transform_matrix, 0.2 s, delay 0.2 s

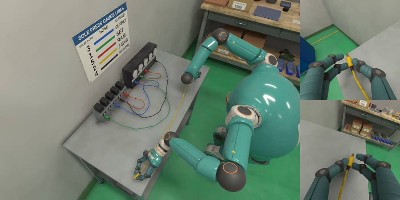R 454 -120 53, 8 -84 -54, -92 -27 28, 11, tips 0 -12 147, 12 22 146, -12 10 144. L 370 665 53, 26 80 -54, 85 -46 -27, 11, tips 0 12 146, 12 -23 146, -12 -10 144. Base. Camera 182 844 945, 35 -51 -78, -82 -57 1
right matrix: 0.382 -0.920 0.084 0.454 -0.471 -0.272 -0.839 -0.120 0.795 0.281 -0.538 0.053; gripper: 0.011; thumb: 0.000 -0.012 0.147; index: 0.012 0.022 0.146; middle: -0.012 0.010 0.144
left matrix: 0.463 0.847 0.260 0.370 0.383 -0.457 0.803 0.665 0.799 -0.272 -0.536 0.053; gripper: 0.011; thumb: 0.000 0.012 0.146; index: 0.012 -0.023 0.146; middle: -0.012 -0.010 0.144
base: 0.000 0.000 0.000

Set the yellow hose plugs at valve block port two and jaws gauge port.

right matrix: 0.382 -0.920 0.083 0.464 -0.470 -0.271 -0.840 -0.116 0.795 0.282 -0.537 0.071; gripper: 0.000; thumb: 0.000 0.002 0.140; index: 0.012 0.023 0.146; middle: -0.012 -0.009 0.134
left matrix: 0.464 0.847 0.261 0.378 0.382 -0.457 0.803 0.659 0.799 -0.273 -0.536 0.070; gripper: 0.000; thumb: 0.000 0.001 0.141; middle: -0.012 0.009 0.135
